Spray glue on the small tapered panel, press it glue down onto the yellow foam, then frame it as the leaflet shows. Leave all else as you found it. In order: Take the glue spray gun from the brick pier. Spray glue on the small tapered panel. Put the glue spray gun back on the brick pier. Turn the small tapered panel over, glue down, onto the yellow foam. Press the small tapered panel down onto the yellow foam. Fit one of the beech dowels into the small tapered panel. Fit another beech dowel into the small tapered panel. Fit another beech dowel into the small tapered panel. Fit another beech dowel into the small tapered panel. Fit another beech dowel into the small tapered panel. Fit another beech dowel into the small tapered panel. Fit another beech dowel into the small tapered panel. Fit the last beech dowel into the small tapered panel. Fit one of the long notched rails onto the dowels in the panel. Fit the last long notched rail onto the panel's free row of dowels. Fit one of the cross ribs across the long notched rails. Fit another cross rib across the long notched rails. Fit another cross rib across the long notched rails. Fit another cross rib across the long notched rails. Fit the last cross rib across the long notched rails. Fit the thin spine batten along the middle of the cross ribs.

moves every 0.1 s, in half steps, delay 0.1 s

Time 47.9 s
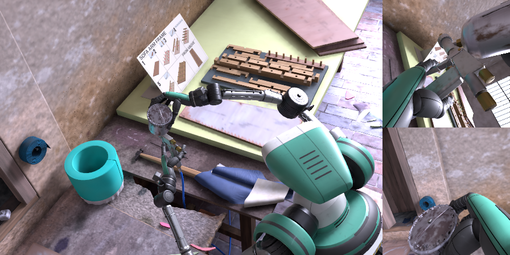C545 R439752521427548451432462563076t516485622i524575629m504575625r478570622l462554611e566776544 L457796515575485565564494424083t519453622i524364604m503349603r488455614l479457601e472844400

Li510501501m502497496r501497502
Li507501501m502499498r502500501
Li501502502m500501501r501503499
Li494503504m499504504r501507497
hold
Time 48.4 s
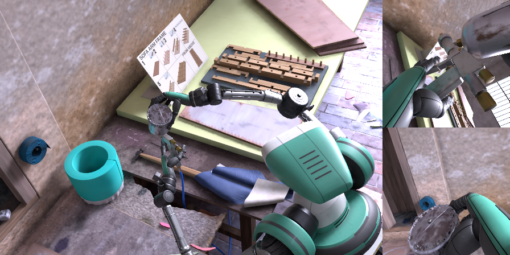C545 R439752521427548451433461563076t516485622i524575629m504575625r478570622l462554611e566776544 L457796515575485565565494424086t519453622i533359599m505346599r490452616l479457601e472844400

hold
L504500501
hold
hold
hold
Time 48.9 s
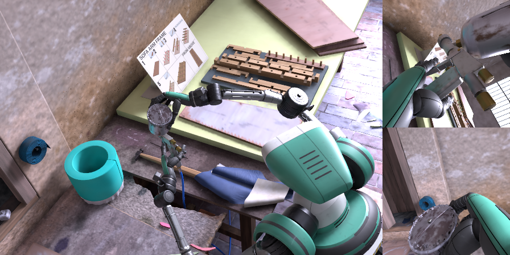C545 R439752521427548451433462563076t516485622i524576629m504575625r478570622l462553611e566776544 L457795515575485565565494424084t518453622i529358599m504349603r490455615l478457601e472844400

hold
hold
hold
hold
hold
